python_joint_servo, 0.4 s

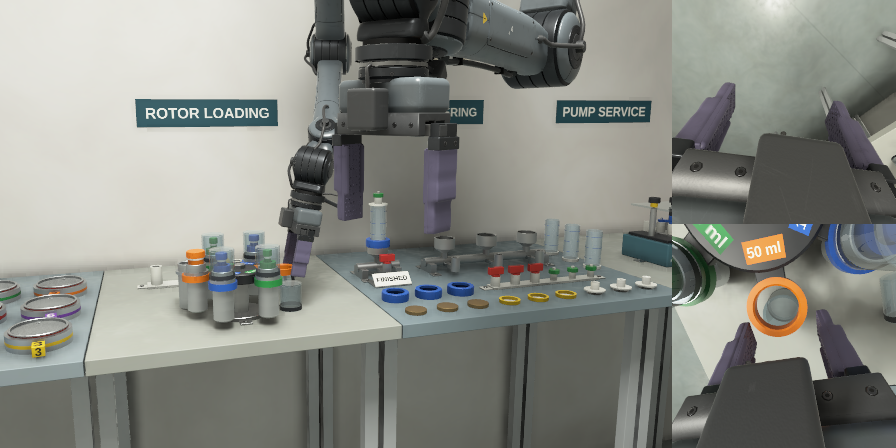R joints -35 27 -33 97 16 -48 58, 137 -248 88, 18 -10 -98, -48 -88 0, 63. L joints 13 2 4 87 6 -100 -10, 505 294 301, 0 0 -100, 0 -100 0, 94. Torso joints 757. Base. Camera 957 655 394, -71 -68 -18, -69 72 0
right.servo_j([-0.612, 0.478, -0.569, 1.686, 0.283, -0.840, 1.009])
right.gripper.move(0.063)
left.servo_j([0.224, 0.035, 0.066, 1.522, 0.110, -1.749, -0.181])
left.gripper.move(0.094)
torso.move(0.757)
base.move(0.000, 0.000, 0.000)

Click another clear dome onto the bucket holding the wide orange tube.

right.servo_j([-0.595, 0.463, -0.568, 1.648, 0.271, -0.823, 1.012])
